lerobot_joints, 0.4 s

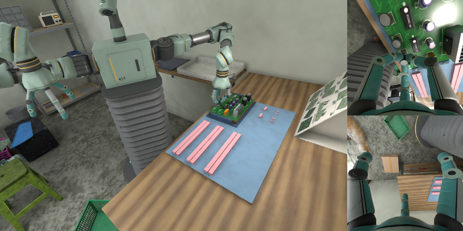R joints 111 58 -75 122 -119 144 103, 354 -281 318, 0 0 -100, 0 100 0, 142, tips 0 -82 147, 71 41 147, -71 41 147. L joints 70 101 -82 134 -121 92 49, 248 444 81, 0 -4 -100, 73 68 -3, 11, tips 0 10 145, 12 -6 146, -15 -9 146. Torso joints 336. Base. Camera 996 19 624, -79 16 -59, 28 95 -12
{"right_j1.pos": 110.7, "right_j2.pos": 58.4, "right_j3.pos": -75.1, "right_j4.pos": 121.7, "right_j5.pos": -118.8, "right_j6.pos": 143.6, "right_j7.pos": 103.3, "right_grip.pos": 100, "right_thumb_x.pos": 0.0, "right_thumb_y.pos": -81.8, "right_thumb_z.pos": 146.7, "right_index_x.pos": 70.7, "right_index_y.pos": 40.8, "right_index_z.pos": 146.7, "right_middle_x.pos": -70.7, "right_middle_y.pos": 40.8, "right_middle_z.pos": 146.7, "left_j1.pos": 69.6, "left_j2.pos": 100.8, "left_j3.pos": -82.4, "left_j4.pos": 134.0, "left_j5.pos": -121.4, "left_j6.pos": 92.1, "left_j7.pos": 49.4, "left_grip.pos": 8, "left_thumb_x.pos": 0.0, "left_thumb_y.pos": 10.3, "left_thumb_z.pos": 145.5, "left_index_x.pos": 11.8, "left_index_y.pos": -6.4, "left_index_z.pos": 145.6, "left_middle_x.pos": -14.7, "left_middle_y.pos": -9.0, "left_middle_z.pos": 146.5, "t1.pos": 335.9, "forward.pos": 0.0, "left.pos": 0.0, "turn_left.pos": 0.0}

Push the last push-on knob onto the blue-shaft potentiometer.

{"right_j1.pos": 110.7, "right_j2.pos": 58.4, "right_j3.pos": -75.1, "right_j4.pos": 121.7, "right_j5.pos": -118.8, "right_j6.pos": 143.6, "right_j7.pos": 103.3, "right_grip.pos": 100, "right_thumb_x.pos": 0.0, "right_thumb_y.pos": -81.8, "right_thumb_z.pos": 146.7, "right_index_x.pos": 70.7, "right_index_y.pos": 40.8, "right_index_z.pos": 146.8, "right_middle_x.pos": -70.7, "right_middle_y.pos": 40.8, "right_middle_z.pos": 146.8, "left_j1.pos": 69.2, "left_j2.pos": 100.5, "left_j3.pos": -83.3, "left_j4.pos": 133.8, "left_j5.pos": -121.8, "left_j6.pos": 90.9, "left_j7.pos": 50.0, "left_grip.pos": 0, "left_thumb_x.pos": -2.0, "left_thumb_y.pos": 2.0, "left_thumb_z.pos": 141.3, "left_index_x.pos": -7.2, "left_index_y.pos": -5.3, "left_index_z.pos": 137.4, "left_middle_x.pos": 11.6, "left_middle_y.pos": 4.5, "left_middle_z.pos": 128.5, "t1.pos": 335.9, "forward.pos": 0.1, "left.pos": 0.0, "turn_left.pos": 0.0}
